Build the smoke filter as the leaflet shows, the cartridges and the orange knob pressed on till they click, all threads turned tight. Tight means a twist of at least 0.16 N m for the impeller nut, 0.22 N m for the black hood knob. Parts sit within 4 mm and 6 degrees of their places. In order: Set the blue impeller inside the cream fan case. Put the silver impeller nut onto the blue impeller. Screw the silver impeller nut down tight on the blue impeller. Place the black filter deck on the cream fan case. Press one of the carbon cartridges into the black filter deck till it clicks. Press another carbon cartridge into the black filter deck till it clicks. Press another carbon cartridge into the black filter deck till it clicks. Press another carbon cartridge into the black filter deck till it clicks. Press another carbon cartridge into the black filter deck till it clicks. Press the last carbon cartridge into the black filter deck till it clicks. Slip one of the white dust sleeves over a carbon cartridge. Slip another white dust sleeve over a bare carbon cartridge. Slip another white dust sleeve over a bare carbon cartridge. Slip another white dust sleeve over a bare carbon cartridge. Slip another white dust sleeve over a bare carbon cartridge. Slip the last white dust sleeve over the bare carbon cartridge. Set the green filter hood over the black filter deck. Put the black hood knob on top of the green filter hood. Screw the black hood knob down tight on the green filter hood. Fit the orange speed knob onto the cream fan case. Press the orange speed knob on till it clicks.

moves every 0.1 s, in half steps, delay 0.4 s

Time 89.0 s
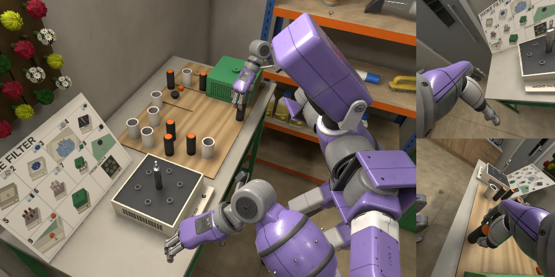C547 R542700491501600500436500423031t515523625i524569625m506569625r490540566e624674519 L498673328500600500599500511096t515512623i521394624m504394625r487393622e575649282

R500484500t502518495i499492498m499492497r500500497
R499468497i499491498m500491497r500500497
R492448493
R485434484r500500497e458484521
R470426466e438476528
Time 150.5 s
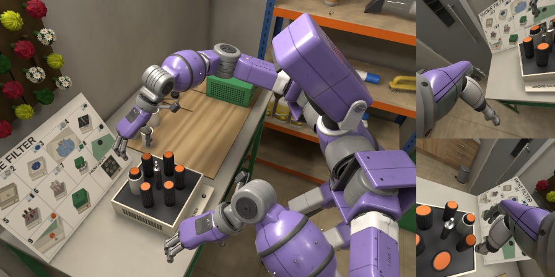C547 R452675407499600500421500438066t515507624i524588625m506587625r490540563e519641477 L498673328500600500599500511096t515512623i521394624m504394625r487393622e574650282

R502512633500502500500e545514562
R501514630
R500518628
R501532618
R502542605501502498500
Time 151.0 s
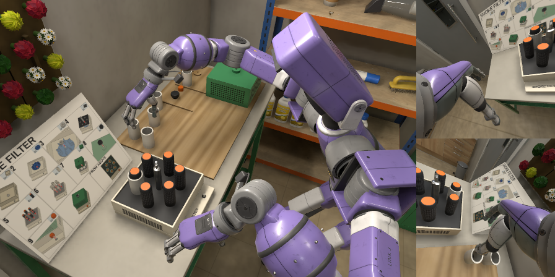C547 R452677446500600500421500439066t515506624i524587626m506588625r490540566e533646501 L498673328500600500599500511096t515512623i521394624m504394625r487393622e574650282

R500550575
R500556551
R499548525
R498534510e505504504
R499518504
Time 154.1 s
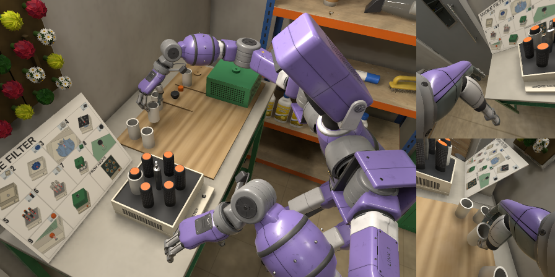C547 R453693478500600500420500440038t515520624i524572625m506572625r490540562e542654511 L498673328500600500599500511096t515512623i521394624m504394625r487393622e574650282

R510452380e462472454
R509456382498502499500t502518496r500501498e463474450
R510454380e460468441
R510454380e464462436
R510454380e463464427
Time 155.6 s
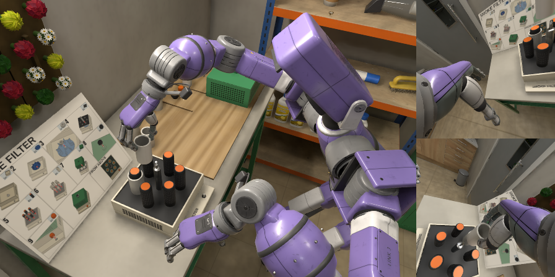C547 R460653389500600500419500441037t515520624i524572626m506572625r490542556e519629463 L498673328500600500599500511096t515512623i521394624m504394625r487393622e574650282

R501518498
R500506500500502500500
hold
hold
R499512502501500498500
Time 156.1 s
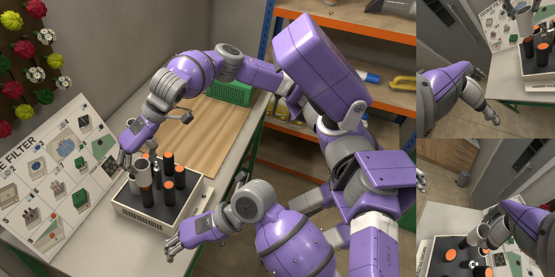C547 R462660376500600500419500441037t515520624i524572626m506572625r490542556e517631454 L498673328500600500599500511096t515512623i521394624m504394625r487393622e574650282

R499524502500500496500
R500528500
R500522500
R500520500
R500522500t503517497r500501500
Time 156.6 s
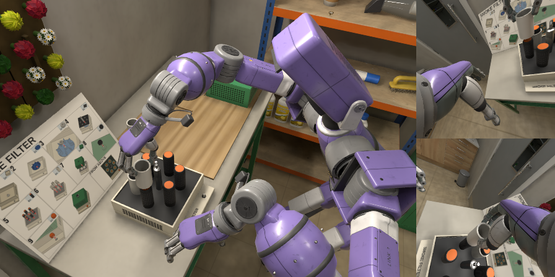C547 R461661376500600500419500442037t515520624i524572626m506572625r490542556e517631454 L498673328500600500599500511096t515512623i521394624m504394625r487393622e574650282

R500528500
R500538500
R500548500e495518507
R500556500e497518509
R502558501
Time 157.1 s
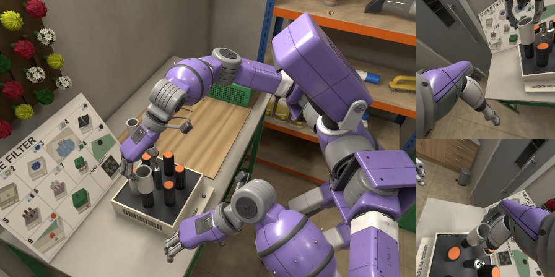C547 R461667377502600500419501442037t515520624i524572626m506572625r490542556e516635455 L498673328500600500599500511096t515512623i521394624m504394625r487393622e574650282

R502558501
R500546500
R502534501
R502522501
R502514501
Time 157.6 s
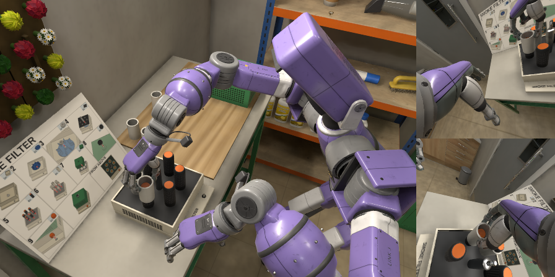C547 R461681377501600500419501442037t516520624i524572626m506572625r490543556e515641458 L498673328500600500599500511096t515512623i521394624m504394625r487393622e574650282

hold
hold
R500500500500500500500
hold
hold
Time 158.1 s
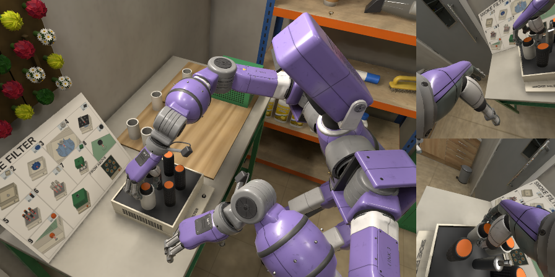C547 R461688377501600499419501442037t516520624i524572626m506572625r490543556e515644458 L498673328500600500599500511096t515512623i521394624m504394625r487393622e574650282

Rt501517496
Rt500515497i499491498m500494498
R500502500500502500500t500506499i499496499m500497499
R502504501501506498500t500499500i500501500m500501500
R502504501501506498500m500501500
R500502500500506500500t501498500i500502500m500502500
R500486500500504500500t501498500i500502500m500502500
R500464500t501496500i500505500m500504500
R500440506t500491500i500510500m500510500r500498505
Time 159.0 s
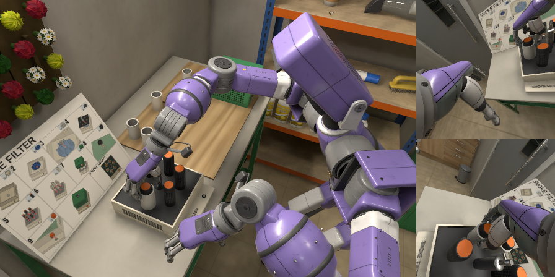C547 R461688377502600499417501444040t515518624i524574626m506574625r490543556e515644458 L498673328500600500599500511096t515512623i521394624m504394625r487393622e574650282

R499426515502502501500t499490500i500512500m500511500r500497506
R496418533500504500500i499508500m500509500r500498507
R496424552500504500500r500499506e514458533
R495442577500508500500
R494466598500512500500
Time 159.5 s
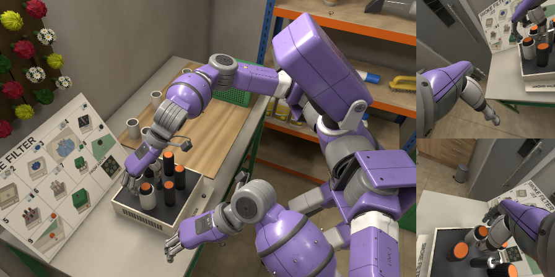C547 R461680377502600499416501446054t516512624i524582626m506581625r490542558e515641458 L498673328500600500599500511096t515512623i521394624m504394625r487393622e574650282

R492494614500514500500r500500501
R491512622502516501500
R491524622503516499500e531518588
R493526623501516498500e536518586
R493528623500514500500e537518578
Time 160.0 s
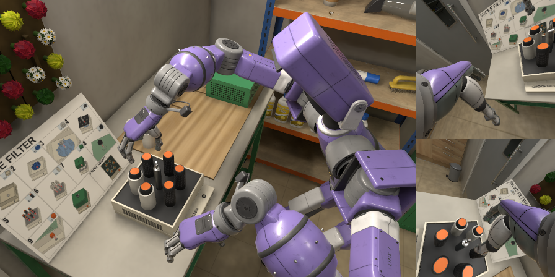C547 R460665399501600499411501454066t515506624i523587626m506587625r490540565e520634474 L498673328500600500599500511096t515512623i521394624m504394625r487393622e574650282

R492530621500514500500e541520573
R491530622502516501500
R490528624502516501500
R492528625501516498500
R493528623501516498500
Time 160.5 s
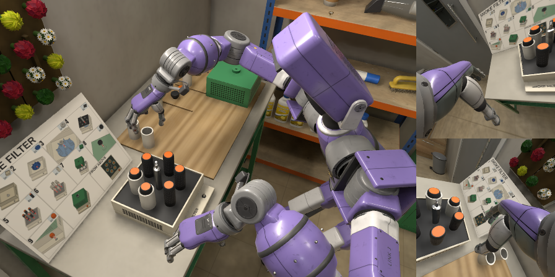C547 R458672431501600499406501466066t515506624i523587626m506587625r490540566e529639495 L498673328500600500599500511096t515512623i521394624m504394625r487393622e574650282

R491530622502516501500e542514541
R492530621502516501500e541514539
R491528622500516500500e539516532
R491528622500516500500e535514528
R492530614502514501500e528512521
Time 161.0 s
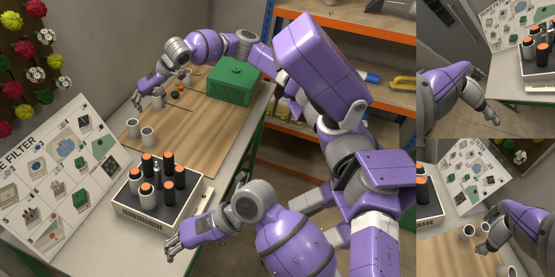C547 R456679461501600500402501479066t515506624i523587626m506587625r490540566e539645507 L498673328500600500599500511096t515512623i521394624m504394625r487393622e575650282

R493528606502510501500
R495528590500506500500
R495526571
R497526548502502501500
R498522529
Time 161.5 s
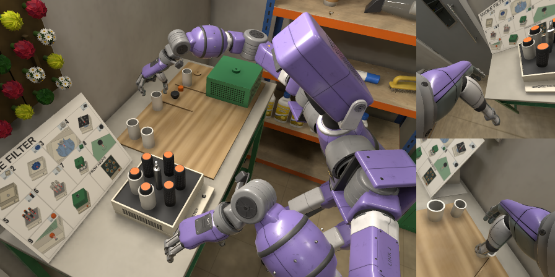C547 R454687492501600500400501493066t515506624i523587626m506587625r490540566e548648515 L498673328500600500599500511096t515512623i521394624m504394625r487393622e574650282

R499514515
hold
hold
hold
R500514500t500505500i500497500m500496500
